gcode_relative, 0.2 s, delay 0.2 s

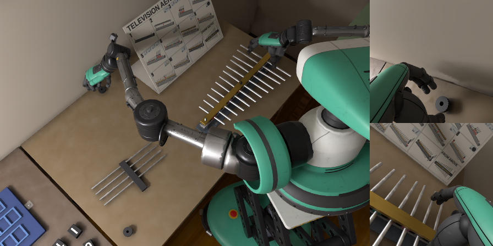R 500 -70 904, 0 1 -100, 87 49 1, 96, tips 15 -12 123, 23 106 124, 6 106 125, -10 40 66, -22 39 60. L 625 567 840, 0 3 -100, -16 -99 -3, 42, tips 15 -18 125, 23 -76 125, 6 -76 125, -10 -40 66, -22 -40 60. Base. Camera -168 480 1835, 46 -16 -87, -32 -95 0

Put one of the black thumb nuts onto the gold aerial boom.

T2 G91 G1 X0.8 Y-1.7 Z-6.0 A-0.1 B-0.2 C-0.2 S42.4
